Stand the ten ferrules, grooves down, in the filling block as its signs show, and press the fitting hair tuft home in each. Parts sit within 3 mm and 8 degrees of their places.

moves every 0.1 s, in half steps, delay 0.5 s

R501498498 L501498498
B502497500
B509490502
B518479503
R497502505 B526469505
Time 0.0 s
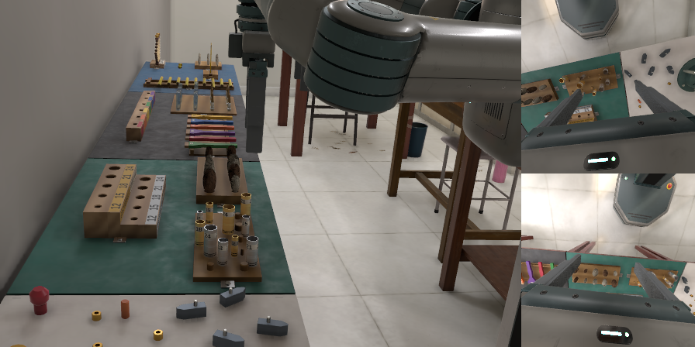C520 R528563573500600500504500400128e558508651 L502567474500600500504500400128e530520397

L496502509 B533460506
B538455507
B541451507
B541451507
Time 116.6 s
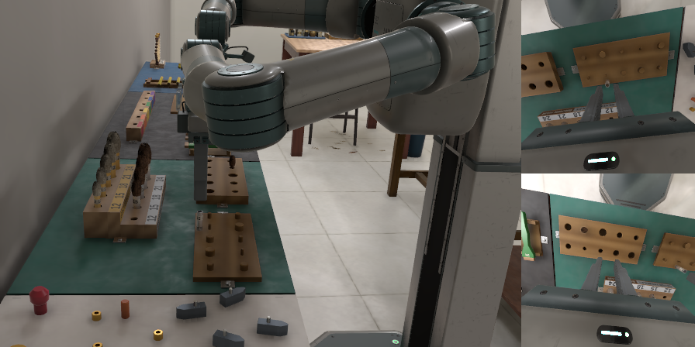C520 R478602581499600499510500400029e486529668 L477610509500600500510500400027e500543428

Re502504502
R504504501
hold
hold
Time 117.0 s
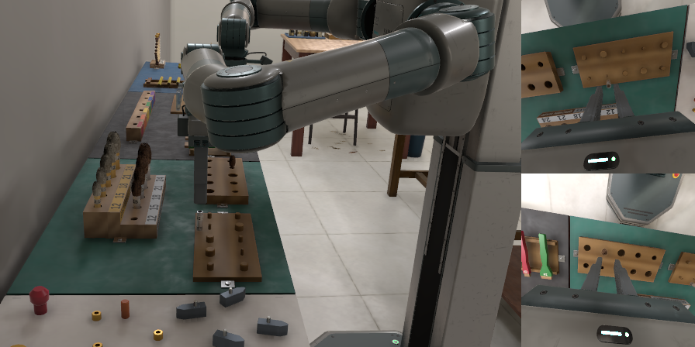C520 R487607595499600499510500400029e495531679 L477611510500600500510500400027e500543428

R502498500
hold
L502498498
R501498496 L501500496
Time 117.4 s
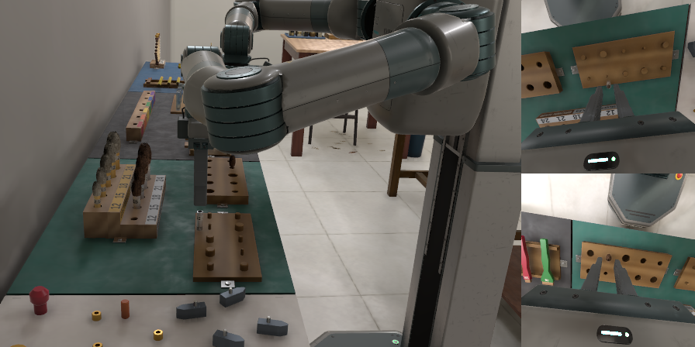C520 R488610597500600500510500400029e497532681 L477612510500600500510500400027e500543428

hold
R501498496
hold
hold
hold
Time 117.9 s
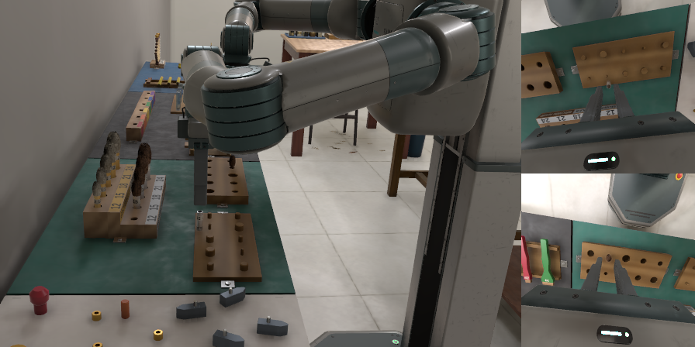C520 R488610597500600500510500400029e497532681 L477612510500600500510500400027e500543428

R502514500 L502514500
R502532500 L502528500
R502550500 L502544500
R502556500 L502550500
R502548500 L502546500
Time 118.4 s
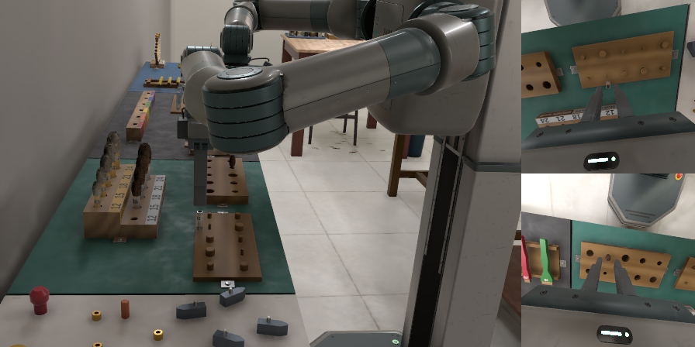C520 R488610597500600500510500400029e497532680 L477612509500600500510500400027e500544428

R504536499 L502534500
R502520500
L504508497
L502502498
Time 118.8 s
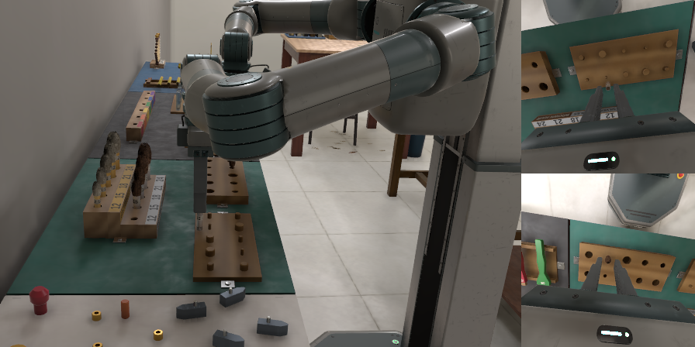C520 R488617597500600500510500400029e497537680 L477618509500600500510500400027e501547428

hold
hold
hold
L502498500500500500473
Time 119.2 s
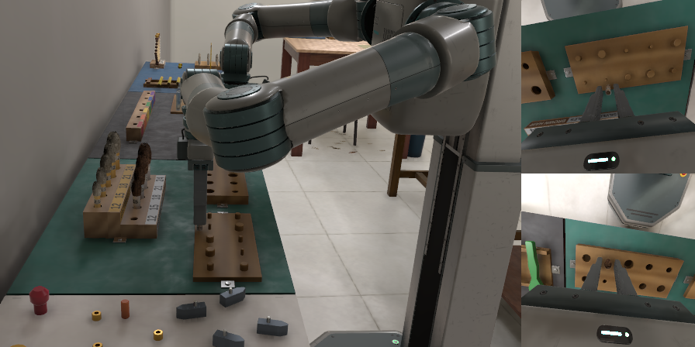C520 R489622597500600500510500400029e497539680 L477622510500600500510500400027e501550428

hold
hold
hold
L502494500
L502484500
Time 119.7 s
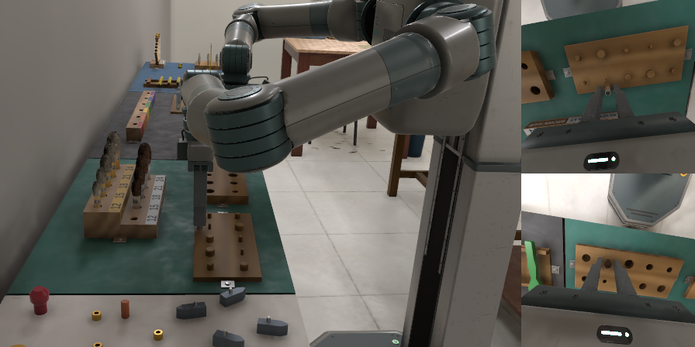C520 R488622597500600500510500400029e497540680 L477623509500600500510500400027e502550428

L502470500
L502454500
L487444498
L463440499
L432446496
